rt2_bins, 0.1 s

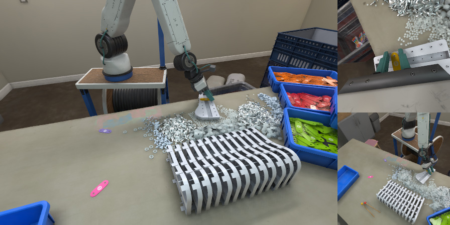R 469 495 40, 0 60 -80, 100 0 0, 27. Camera 1178 322 481, -80 -4 -60, -3 100 -3

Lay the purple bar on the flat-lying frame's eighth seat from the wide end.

0 129 127 133 128 128 128 194
